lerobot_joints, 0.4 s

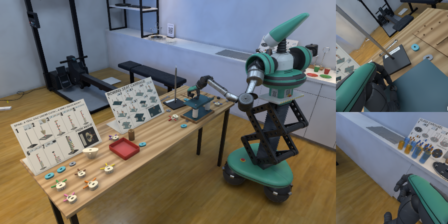R joints 114 78 -116 116 -134 63 -71, 547 -363 169, 27 22 -94, 64 -77 1, 34, tips 16 13 110, 15 80 110, 6 44 74, -10 40 66, -21 39 60. L joints -38 41 56 122 57 -67 7, 333 533 123, -1 0 -100, -95 -30 1, 8, tips 18 -30 106, 18 -64 108, 6 -44 74, -10 -40 66, -22 -39 60. Torso joints 212. Base. Camera -1009 1512 940, 76 -43 -49, -49 -87 1
{"right_j1.pos": 113.8, "right_j2.pos": 78.4, "right_j3.pos": -116.0, "right_j4.pos": 115.6, "right_j5.pos": -134.2, "right_j6.pos": 63.0, "right_j7.pos": -71.5, "right_grip.pos": 35, "right_thumb_x.pos": 15.5, "right_thumb_y.pos": 12.9, "right_thumb_z.pos": 109.7, "right_index_x.pos": 15.2, "right_index_y.pos": 80.0, "right_index_z.pos": 110.3, "right_middle_x.pos": 6.1, "right_middle_y.pos": 43.8, "right_middle_z.pos": 74.4, "right_ring_x.pos": -10.0, "right_ring_y.pos": 40.0, "right_ring_z.pos": 65.9, "right_little_x.pos": -21.0, "right_little_y.pos": 39.3, "right_little_z.pos": 59.6, "left_j1.pos": -38.2, "left_j2.pos": 41.1, "left_j3.pos": 55.7, "left_j4.pos": 122.2, "left_j5.pos": 57.2, "left_j6.pos": -66.9, "left_j7.pos": 7.4, "left_grip.pos": 9, "left_thumb_x.pos": 17.8, "left_thumb_y.pos": -30.3, "left_thumb_z.pos": 106.1, "left_index_x.pos": 17.9, "left_index_y.pos": -63.7, "left_index_z.pos": 107.7, "left_middle_x.pos": 6.5, "left_middle_y.pos": -43.5, "left_middle_z.pos": 74.0, "left_ring_x.pos": -9.7, "left_ring_y.pos": -40.2, "left_ring_z.pos": 66.0, "left_little_x.pos": -21.7, "left_little_y.pos": -39.2, "left_little_z.pos": 59.7, "t1.pos": 212.1, "forward.pos": 0.0, "left.pos": 0.0, "turn_left.pos": 0.0}

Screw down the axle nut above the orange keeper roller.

{"right_j1.pos": 113.8, "right_j2.pos": 78.3, "right_j3.pos": -116.0, "right_j4.pos": 115.6, "right_j5.pos": -134.2, "right_j6.pos": 63.0, "right_j7.pos": -71.5, "right_grip.pos": 35, "right_thumb_x.pos": 15.6, "right_thumb_y.pos": 13.0, "right_thumb_z.pos": 109.7, "right_index_x.pos": 15.2, "right_index_y.pos": 79.9, "right_index_z.pos": 110.2, "right_middle_x.pos": 6.3, "right_middle_y.pos": 43.7, "right_middle_z.pos": 74.8, "right_ring_x.pos": -10.0, "right_ring_y.pos": 40.1, "right_ring_z.pos": 65.2, "right_little_x.pos": -21.5, "right_little_y.pos": 39.3, "right_little_z.pos": 58.9, "left_j1.pos": -38.8, "left_j2.pos": 43.3, "left_j3.pos": 57.2, "left_j4.pos": 116.9, "left_j5.pos": 70.7, "left_j6.pos": -66.1, "left_j7.pos": -12.0, "left_grip.pos": 3, "left_thumb_x.pos": 17.8, "left_thumb_y.pos": -32.6, "left_thumb_z.pos": 105.3, "left_index_x.pos": 18.5, "left_index_y.pos": -58.9, "left_index_z.pos": 106.7, "left_middle_x.pos": 6.5, "left_middle_y.pos": -43.5, "left_middle_z.pos": 74.2, "left_ring_x.pos": -9.7, "left_ring_y.pos": -40.2, "left_ring_z.pos": 65.5, "left_little_x.pos": -21.5, "left_little_y.pos": -39.2, "left_little_z.pos": 59.8, "t1.pos": 212.1, "forward.pos": 0.0, "left.pos": 0.0, "turn_left.pos": 0.0}
